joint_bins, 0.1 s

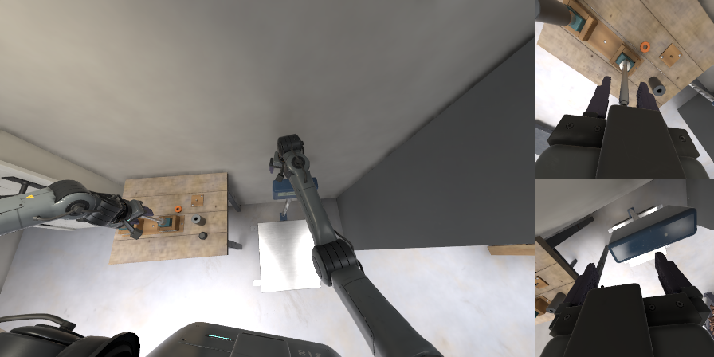R joints 28 -12 -22 62 2 -93 23, 552 -12 204, 0 0 -100, 0 -100 0, 94. L joints -31 100 -15 119 -43 -20 156, 275 490 241, 8 10 -99, 66 -75 -2, 44. Torso joints 619. Base. Camera 215 8 966, 36 5 -93, 15 -99 0

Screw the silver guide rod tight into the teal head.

128 128 128 128 128 128 128 255 131 129 127 124 126 138 134 82 128 128 128 128
